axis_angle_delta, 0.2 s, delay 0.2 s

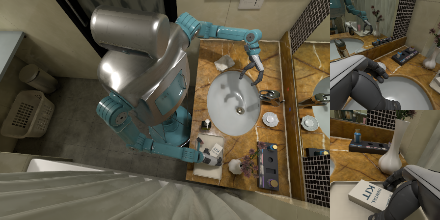R 458 -74 824, 1 47 -88, 100 -2 0, 68, tips 15 5 124, 21 90 126, 4 86 125. L 373 343 1010, -4 -71 -71, -99 -9 14, 55, tips 15 -12 125, 21 -82 126, 5 -81 125. Base. Camera 400 -233 1880, -31 18 -93, 77 62 -13

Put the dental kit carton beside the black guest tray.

right position: 0.0 0.1 -0.1; rotation: -0.72 0.69 -0.11 0.1; gripper: 5.6; thumb: 0.0 0.6 0.0; index: 0.0 -0.6 0.0; middle: 0.0 -0.7 0.0
left position: 0.0 0.0 0.0; gripper: 5.5; thumb: 0.0 0.1 0.0; index: 0.0 0.0 0.0
base: 0.0 0.0 0.0
